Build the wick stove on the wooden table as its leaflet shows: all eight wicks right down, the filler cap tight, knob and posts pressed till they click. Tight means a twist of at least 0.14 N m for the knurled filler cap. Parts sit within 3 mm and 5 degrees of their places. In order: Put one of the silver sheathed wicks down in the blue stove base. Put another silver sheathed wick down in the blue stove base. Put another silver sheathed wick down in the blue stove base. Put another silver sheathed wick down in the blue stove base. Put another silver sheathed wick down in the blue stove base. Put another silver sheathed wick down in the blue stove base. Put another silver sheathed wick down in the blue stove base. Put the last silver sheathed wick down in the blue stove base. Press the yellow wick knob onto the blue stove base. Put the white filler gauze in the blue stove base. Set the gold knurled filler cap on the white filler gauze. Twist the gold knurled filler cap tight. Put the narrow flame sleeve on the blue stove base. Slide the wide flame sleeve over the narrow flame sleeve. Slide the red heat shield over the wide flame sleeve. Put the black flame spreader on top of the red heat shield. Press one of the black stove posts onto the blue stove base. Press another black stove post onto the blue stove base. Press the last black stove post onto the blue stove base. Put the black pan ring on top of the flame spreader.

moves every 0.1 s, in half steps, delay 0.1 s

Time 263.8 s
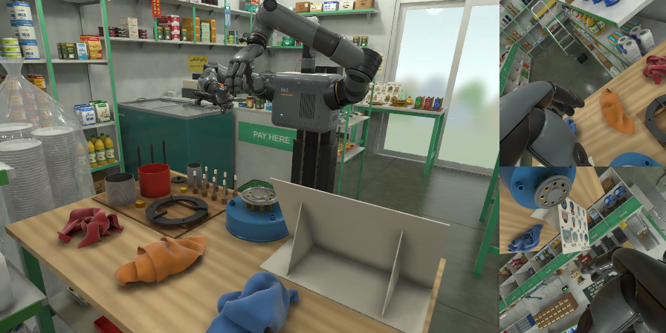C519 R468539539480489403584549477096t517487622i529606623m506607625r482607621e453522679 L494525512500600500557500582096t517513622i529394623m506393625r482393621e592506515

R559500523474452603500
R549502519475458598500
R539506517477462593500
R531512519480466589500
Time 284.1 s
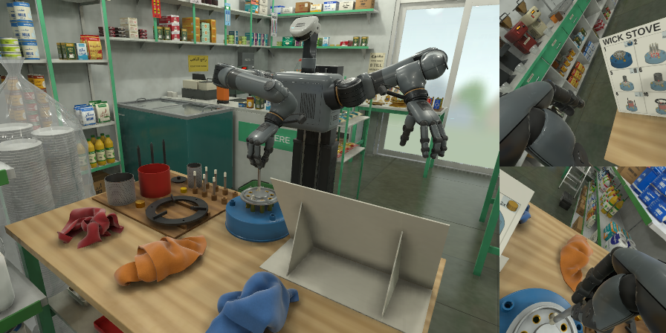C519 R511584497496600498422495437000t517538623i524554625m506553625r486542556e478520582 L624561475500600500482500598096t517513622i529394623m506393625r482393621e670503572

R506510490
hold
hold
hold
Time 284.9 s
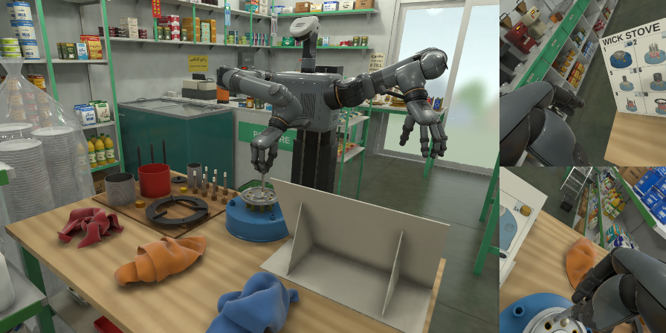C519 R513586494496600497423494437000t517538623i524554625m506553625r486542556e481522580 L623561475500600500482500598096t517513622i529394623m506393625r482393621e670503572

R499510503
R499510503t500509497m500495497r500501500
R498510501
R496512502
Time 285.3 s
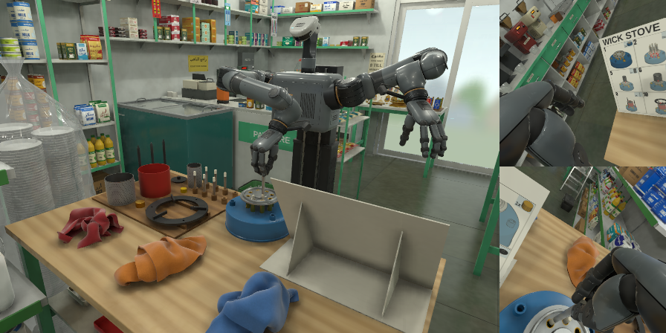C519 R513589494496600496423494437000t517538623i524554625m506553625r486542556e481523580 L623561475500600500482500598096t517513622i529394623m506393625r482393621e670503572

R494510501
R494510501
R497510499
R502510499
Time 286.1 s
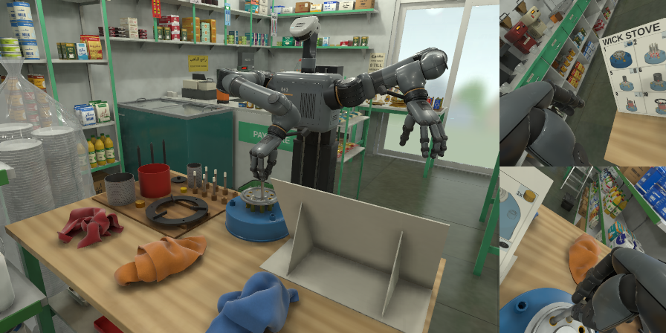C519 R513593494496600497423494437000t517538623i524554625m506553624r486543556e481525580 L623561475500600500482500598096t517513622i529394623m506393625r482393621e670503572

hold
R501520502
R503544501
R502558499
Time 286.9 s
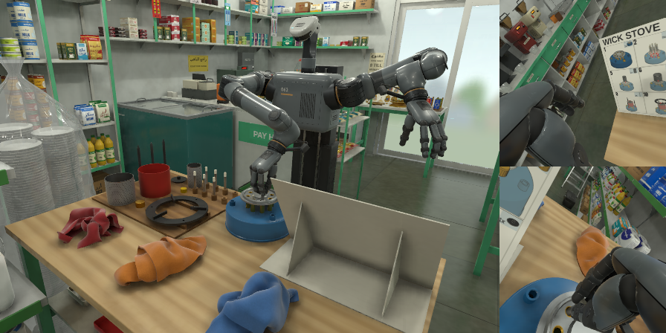C519 R513607494496600497423494437000t517538623i524554625m506553624r486543556e483532578 L623561475500600500482500598096t517513622i529394623m506393625r482393621e670503572

hold
R500500500
hold
Rt500507497i500496498m500496498
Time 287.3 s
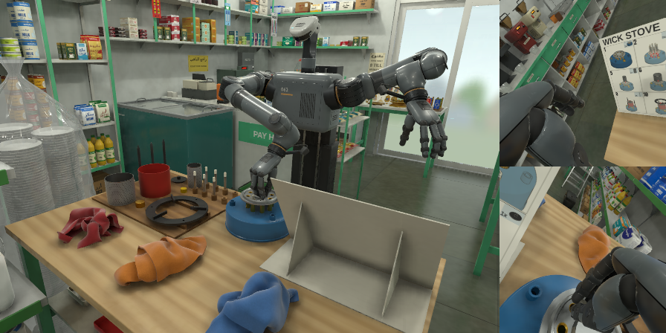C519 R513608494496600496423494437000t517538623i524554625m506553624r486543556e483533578 L623561475500600500482500598096t517513622i529394623m506393625r482393621e670503572

Rt500502499i500499499m500499499
Rt500499500i500501500m500501500
Rt500499500i500501500m500501500
Rt500498500i500502500m500502500
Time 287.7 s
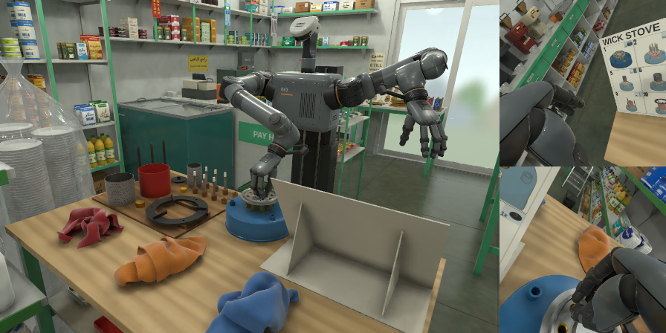C519 R513609494496600497423494437001t517537623i524555624m506554624r486543556e483533578 L623561475500600500482500598096t517513622i529394623m506393625r482393621e670503572

Rt500498500i500502500m500503500
Rt500494500i501507500m500508500r500499502
Rt500490500i501513500m500514500r500499505
Rt500492500i501509500m500510500r500499505
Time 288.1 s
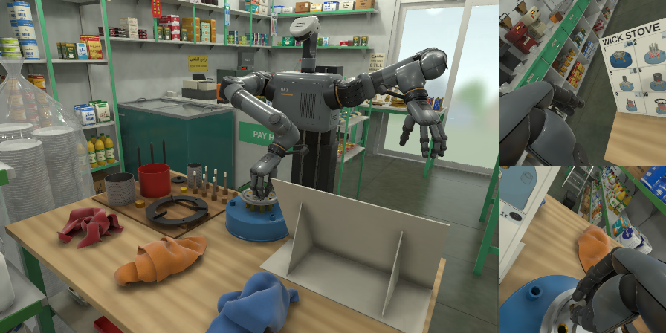C519 R513609494496600497423494437007t517534623i525558625m506558624r486543557e483533578 L623561475500600500482500598096t517513622i529394623m506393625r482393621e670503572

Rm500505500r500499505
Rr500499505
Rr500499504
R500496500r500499503
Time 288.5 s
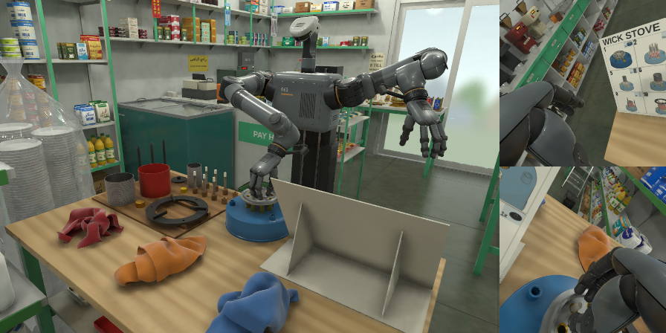C519 R513608494496600497423494437024t517527623i525567625m506567624r487541563e483533578 L623561475500600500482500598096t517513622i529394623m506393625r482393621e670503572

R500484500
R499472503
R493470514
R485476529
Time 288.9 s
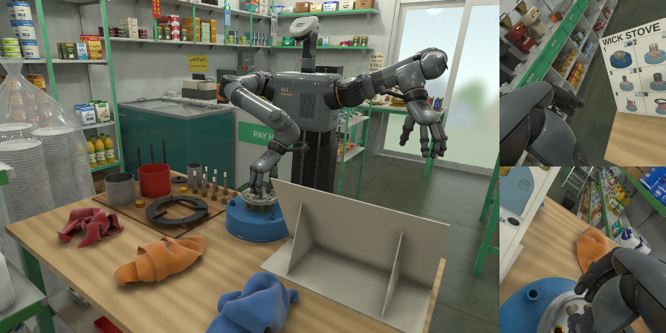C519 R513605494496600496423494437025t517526623i525567625m506567624r487540566e482531579 L623561475500600500482500598096t517513622i529394623m506393625r482393621e670503572

R473486546
R465494561502502499500e446488536
R458500575502504499500e438492547
R455504583501504497500e437488554
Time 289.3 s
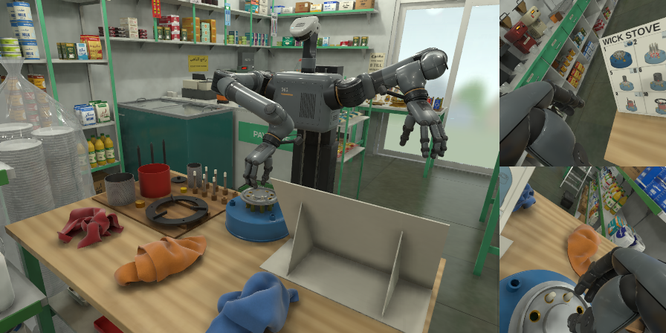C519 R508602504496600497422495437025t517526623i525567625m506567624r487540566e473527584 L623561475500600500482500598096t517513622i529394623m506393625r482393621e670503572

R453508588503504496500
R452510589
R452510589504504498500
R453512588
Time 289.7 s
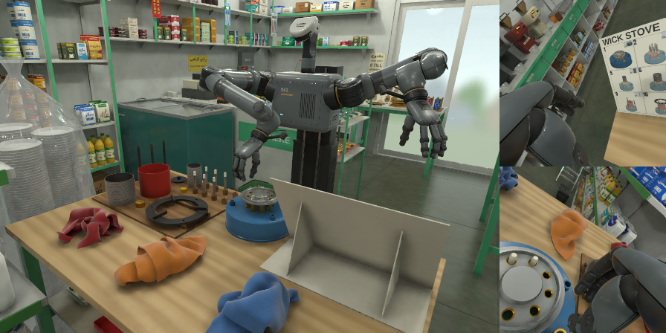C519 R498603523497600497421496439025t517526623i525567625m506567624r487540566e460524597 L623561475500600500482500598096t517513622i529394623m506393625r482393621e670503572

R453512588504504498500
R452514589
R452512587502504499500
R454512586502504499500
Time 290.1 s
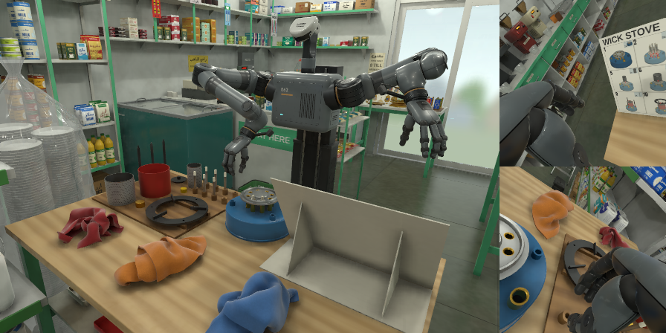C519 R488606542499600498419498441025t517526623i525567625m506567624r487540566e450521614 L623561475500600500482500598096t517513622i529394623m506393625r482393621e670503572

R462510573504502498500
R468508559504502498500
R477506544
R483506530
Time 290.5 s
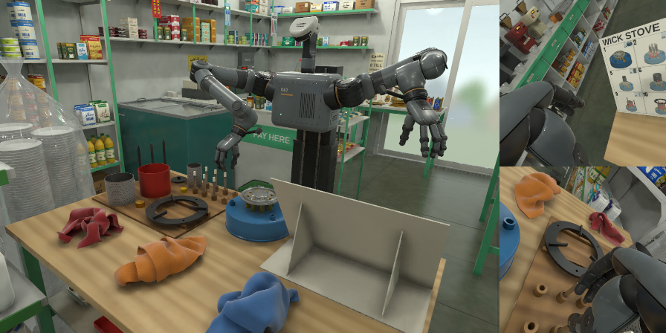C519 R479608559500600500418500443025t517526623i525567625m506567624r487540566e445519631 L623561475500600500482500598096t517513622i529394623m506393625r482393621e670503572

R492502515
hold
hold
hold
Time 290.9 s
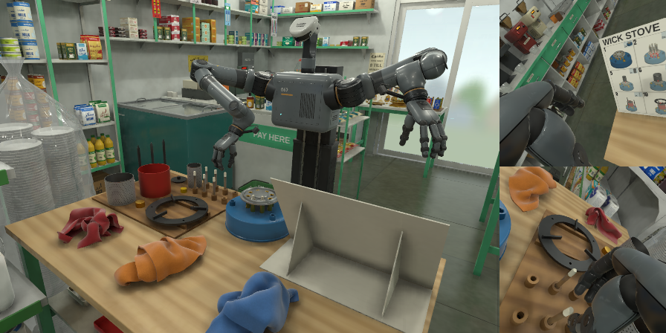C519 R477608563500600500418500443025t517526623i525567625m506567624r487540566e444519636 L623561475500600500482500598096t517513622i529394623m506393625r482393621e670503572

R500504500t500504500i500495500m500495500
R500510500
R500516500i500495500m500495500
R500520500t500503500i500495500m500495500
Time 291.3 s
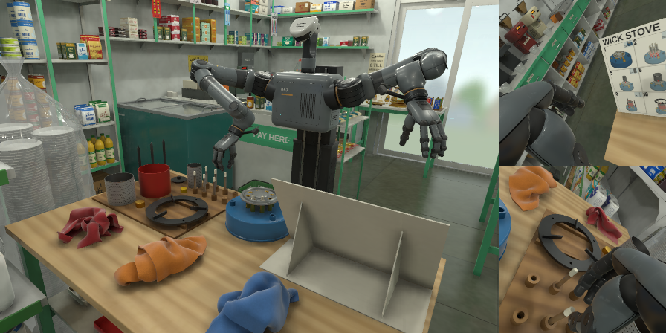C519 R477609563500600500418500443019t517529623i525564625m506564625r487540566e444519635 L623561475500600500482500598096t517513622i529394623m506393625r482393621e670503572

R500526500t500503500i500495500m500495500
R500528500t500503500i500495500m500495500
R500522500t500503500i499495500m500495500
R503512501t500503500i499495500m500495500
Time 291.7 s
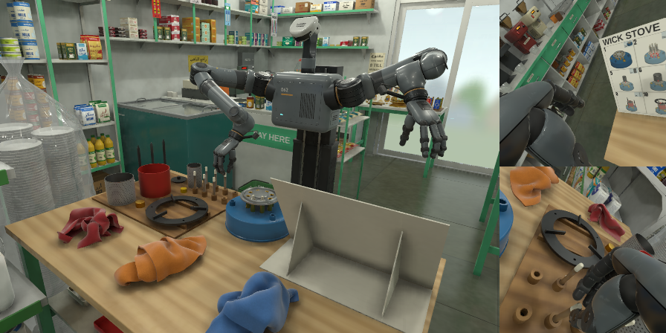C519 R477615563500600500418500443009t517532623i525558625m506558625r487540566e444522633 L623561475500600500482500598096t517513622i529394623m506393625r482393621e670503572

R500504500t500504500i499494500m500495500
R500500500m500496500
Rt500501499i500498499m500499499
Rt501506498i500497498m500498498r500500499
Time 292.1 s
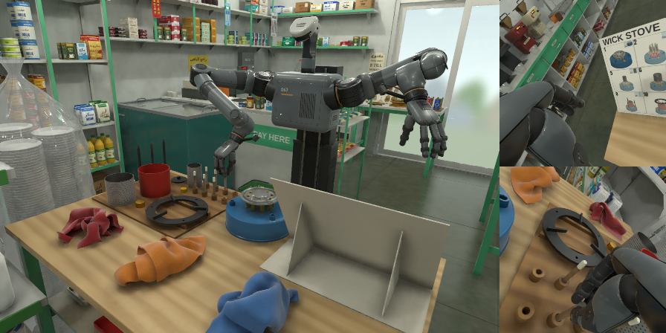C519 R477616563500600500418500443002t517534624i524553625m506553625r487540566e444523632 L623561475500600500482500598096t517513622i529394623m506393625r482393621e670503572

R500498500t501510497i500496498m500496498r500500497
R500482500t501511497m500496498
R500462500i500495498m500495498r500500497
R501446497i500494498r500500497
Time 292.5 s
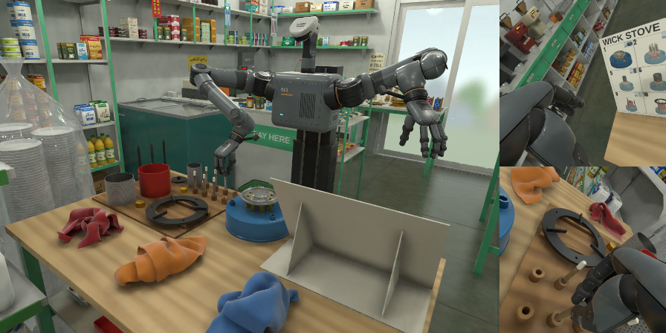C519 R477615563500600500418500443000t517536623i524553625m506553624r487540564e444522633 L623561475500600500482500598096t517513622i529394623m506393625r482393621e670503572

R504436489
R513436467r500500497
R524440442499500503500
R530446424r500501497e518482430
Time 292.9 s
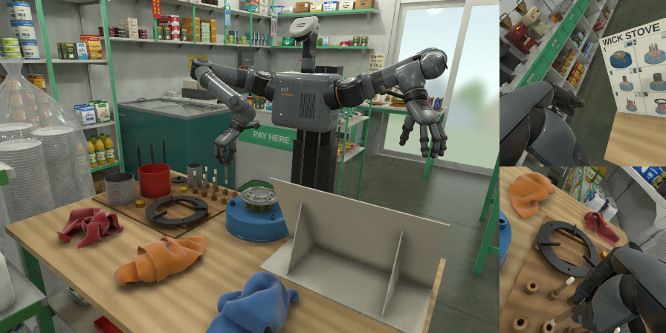C519 R478602560500600500418500443000t517537623i524552625m506553624r487540561e445517634 L623561475500600500482500598096t517513622i529394623m506393625r482393621e670503572

R536456412e525486417
R540462408498500501500
R540468408r500501499
R538472407497500504500
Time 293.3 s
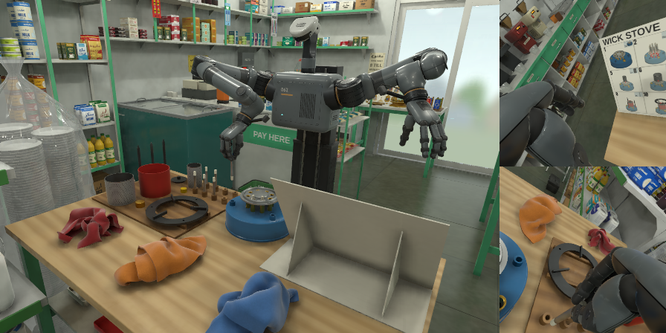C519 R486592541498600499418498443000t517537623i524552625m506553624r487541558e450514617 L623562475500600500482500598096t517513622i529394623m506393625r482393621e670503572

R537476405
R541476403496500502500
R540480406
R534488418496500502500
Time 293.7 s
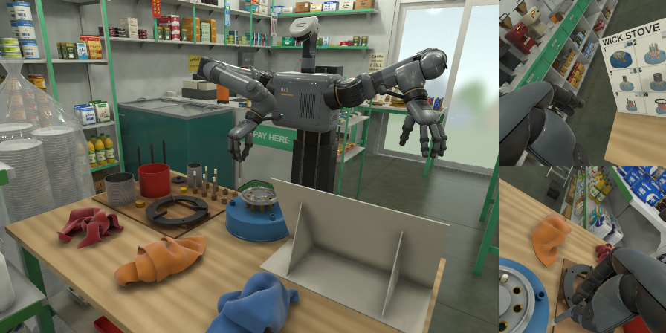C519 R494586520497600498418496443000t517537623i524552625m506553624r487542557e460515599 L623561475500600500482500598096t517513622i529394623m506393625r482393621e670503572

R527494432
R520504453
R510512471
R503510488
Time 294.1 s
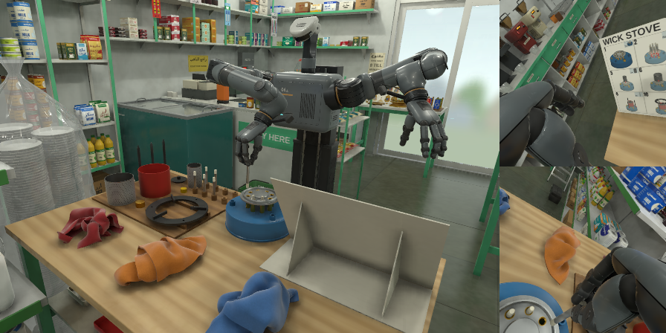C519 R501584504496600498418495443000t517537623i524552625m506553624r487542557e470517588 L623561475500600500482500598096t517513622i529394623m506393625r482393621e670503572

R499504498
R498500501498500501500
hold
R500500500
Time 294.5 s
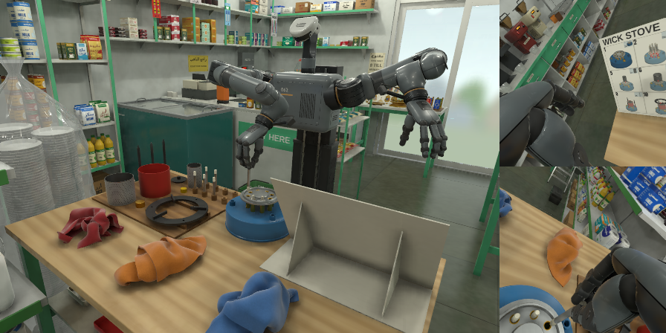C519 R501586503495600497418494443000t517537623i524552625m506553624r487542557e472518587 L623561475500600500482500598096t517513622i529394623m506393625r482393621e670503572

R500504500
R500510500
R502512499
R502510499
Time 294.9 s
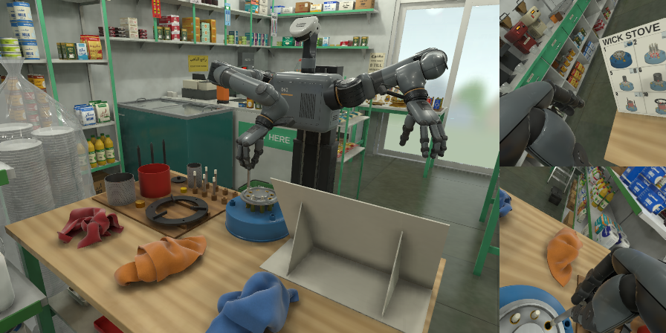C519 R501587503495600497418494443000t517537623i524552625m506553624r487542557e472518587 L623561475500600500482500598096t517513622i529394623m506393625r482393621e670503572

R502510499
R500510500
R496510500
R494510501
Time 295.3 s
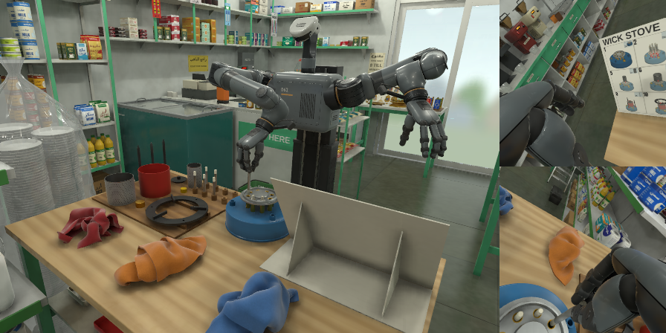C519 R502589502495600497418494444000t517537623i524552625m506553624r487542557e472519586 L623561475500600500482500598096t517513622i529394623m506393625r482393621e670503572

R494510501
R496510502
R501510502
R504510500
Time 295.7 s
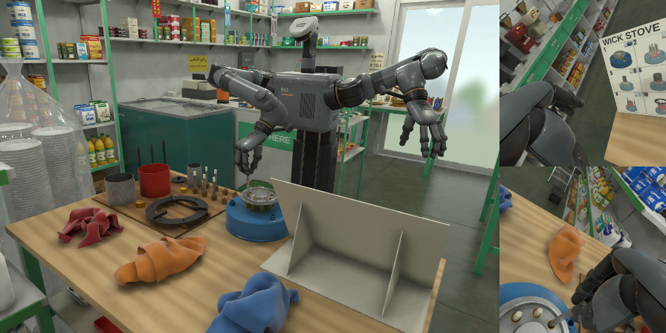C519 R500591502495600497418494444000t517537623i524552625m506553624r487542557e472520586 L623561475500600500482500598096t517513622i529394623m506393625r482393621e670503572

hold
hold
hold
hold
R498520501
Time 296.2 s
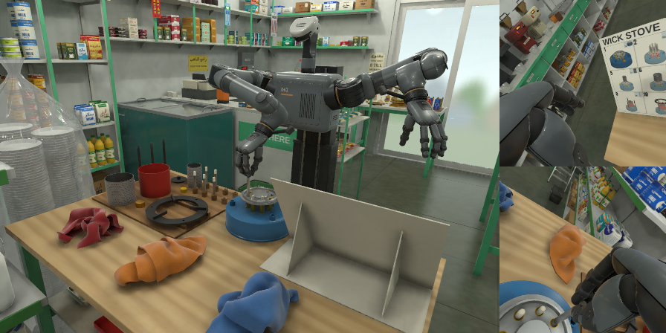C519 R501593502495600497418494443000t517537623i524552625m506553624r487542557e472521586 L623561475500600500482500598096t517513622i529394623m506393625r482393621e670503572

R500544500
R500558500
R501560502
R501548502
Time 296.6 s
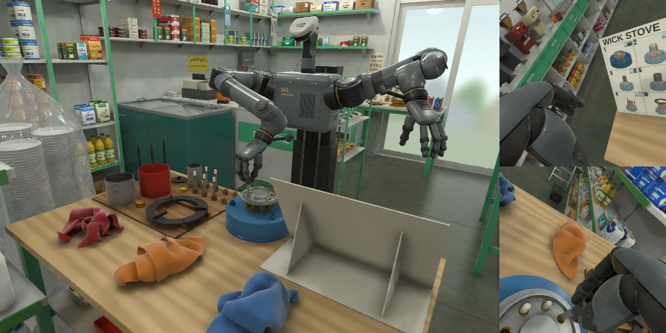C519 R501601502495600497418494443000t517537623i524552625m506553624r487542557e473525585 L623561475500600500482500598096t517513622i529394623m506393625r482393621e670503572

R501530502
R501514502
hold
hold
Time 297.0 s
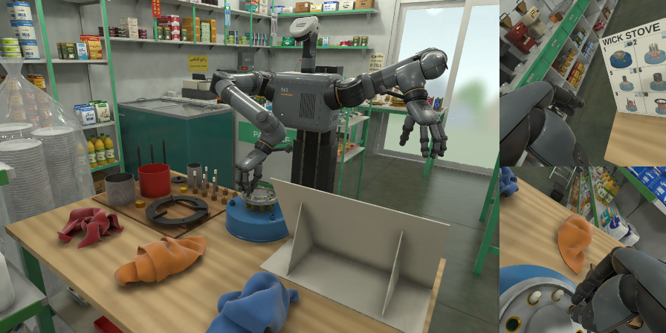C519 R501608503495600497418494443000t517537623i524552625m506553624r487542557e474529584 L623561475500600500482500598096t517513622i529394623m506393625r482393621e670503572

Rt500507498i500496499m500496498r500501499
Rt500502499i500499499m500499499r500500499
Rt500499500i500501500m500501500r500499500
Rt500499500m500501500r500499501
Rt500498500i500502500m500502500
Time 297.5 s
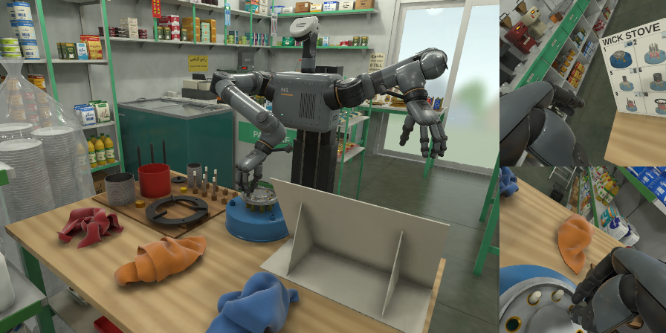C519 R501608502495600497418494443002t517535623i524553625m506554625r487542557e474529584 L623561475500600500482500598096t517513622i529394623m506393625r482393621e670503572

Rt500498500i500503500m500503500
Rt500494500i501508500m500508500r500500501
Rt500490501i501513500m500513500r500499505
Rt500492501m500510500r500498506
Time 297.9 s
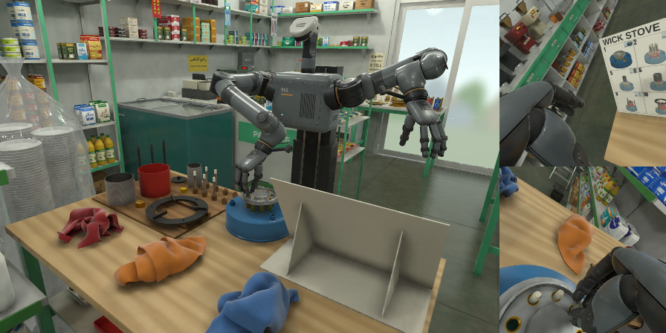C519 R501608502495600497418494443011t517531623i525559625m506559625r487542558e474529584 L623561475500600500482500598096t517513622i529394623m506393625r482393621e670503572

Rt500497500i501506500r500499506
Rr500500505
hold
R500498500
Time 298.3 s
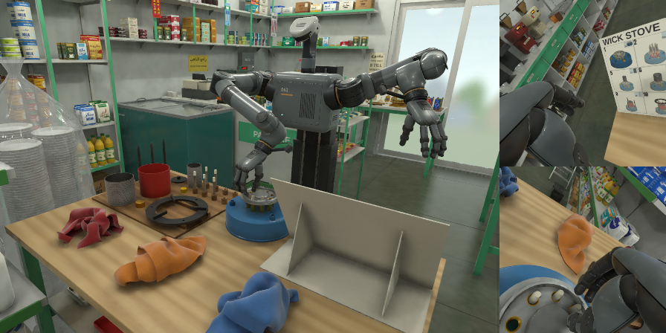C519 R501608502495600497418494443024t517526623i525567625m506567625r487540565e474529584 L623561475500600500482500598096t517513622i529394623m506393625r482393621e670503572

R498484501
R496470502
R491468513
R482476526
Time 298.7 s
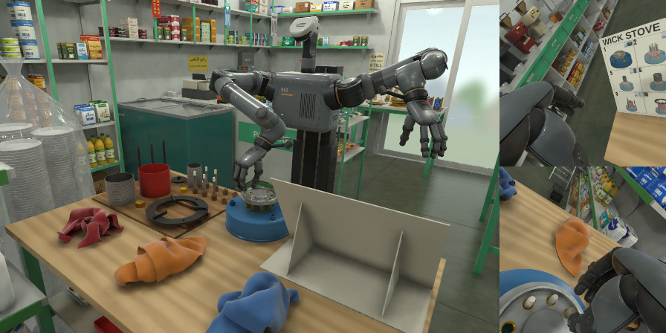C519 R501604503495600496418494443024t517527623i525567625m506567625r487540566e473527585 L623561475500600500482500598096t517513622i529394623m506393625r482393621e670503572

R466488545502500499500
R455498559
R445506570501502497500
R438510580503502496500
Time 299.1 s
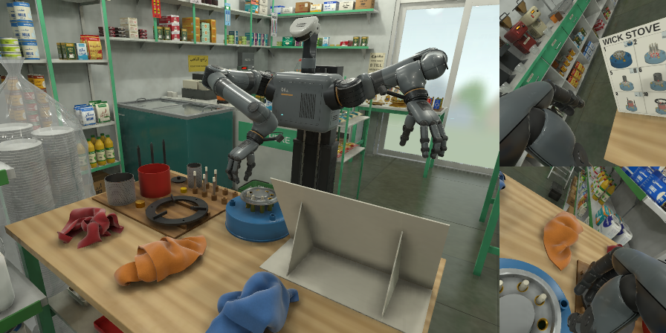C519 R493602514496600497418495443024t517527623i525567625m506567625r487540566e465523592 L623561475500600500482500598096t517513622i529394623m506393625r482393621e670503572

R439514582503502496500
R439516582503502496500
R439516582504502498500
R442516578504502498500
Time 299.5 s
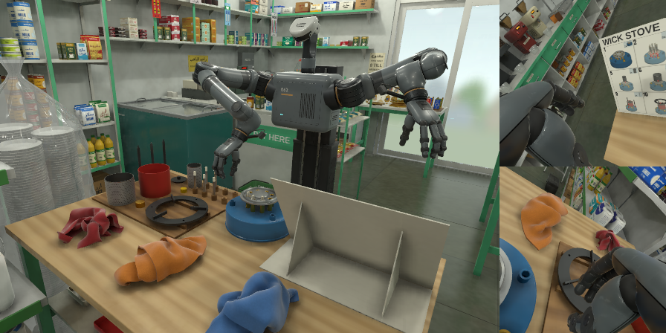C519 R479605532498600498417498445024t517527623i525567625m506567625r487540566e453520608 L623561475500600500482500598096t517513622i529394623m506393625r482393621e670503572

R448514569
R456510556502502499500
R469508541
R480506527502500499500
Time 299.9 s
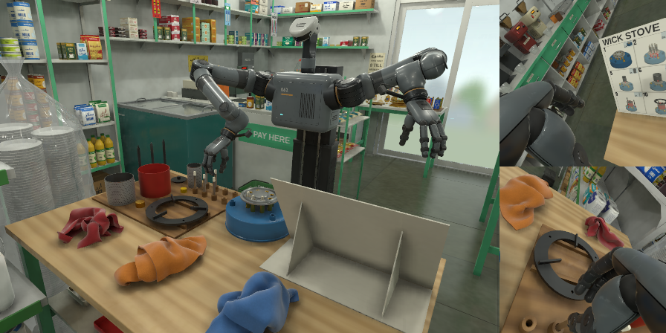C519 R468608546499600499416499446024t517527623i525567625m506567625r487540566e447519624 L623561475500600500482500598096t517513622i529394623m506393625r482393621e670503572

R489504514
hold
hold
hold
R499504498t500504500i500495500m500495500
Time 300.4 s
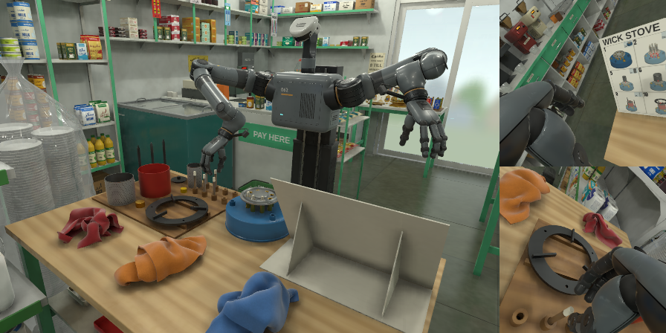C519 R467609549500600500416500445024t517527623i525567625m506567625r487540566e446519629 L623561475500600500482500598096t517513622i529394623m506393625r482393621e670503572

R499508498
R500514500t500504500i500495500m500495500
R498518501t500503500i500495500m500495500
R500526500t500503500i500495500m500495500
